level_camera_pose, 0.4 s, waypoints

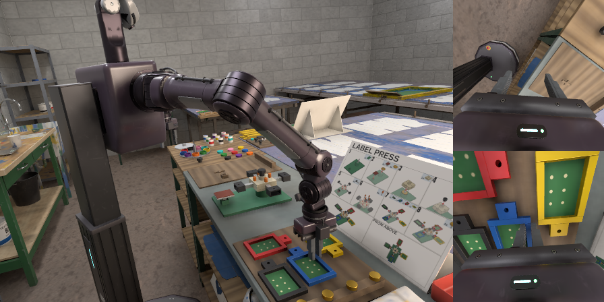R 207 552 706, 0 100 0, 94 0 33, 11. L -326 363 1396, 0 100 0, 70 0 72, 70. Base. Camera 575, -3 29 96, 100 9 0
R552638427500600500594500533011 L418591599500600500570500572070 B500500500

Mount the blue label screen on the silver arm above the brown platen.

R550626428500600501595500531000
